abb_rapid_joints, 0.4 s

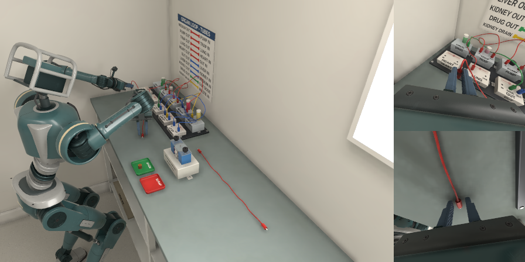R joints 112 10 -122 81 -59 89 8, 452 -93 19, -24 -27 -93, 77 -64 0, 29. L joints 112 51 -120 104 -149 46 87, 643 256 122, 91 0 -42, 0 -100 1, 13. Torso joints 289. Base. Camera -395 -1264 973, 62 56 -55, 68 -73 2
T_ROB_R: MoveAbsJ [111.5,10.2,-122.1,80.7,-59.1,88.9,8.1], vmax, fine, tool0;
T_ROB_R: g_MoveTo 28.5;
T_ROB_L: MoveAbsJ [112.2,51.1,-119.7,104.3,-148.6,46.3,87.0], vmax, fine, tool0;
T_ROB_L: g_MoveTo 12.6;
Set_torso [288.7];
Set_base [0.0,0.0,0.0];

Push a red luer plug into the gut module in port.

T_ROB_R: MoveAbsJ [110.8,10.1,-122.4,80.7,-59.7,88.2,8.4], vmax, fine, tool0;
T_ROB_R: g_MoveTo 0.0;
T_ROB_L: MoveAbsJ [112.2,51.1,-119.7,104.2,-148.6,46.2,87.0], vmax, fine, tool0;
T_ROB_L: g_MoveTo 0.0;
Set_base [0.0,-0.2,0.0];
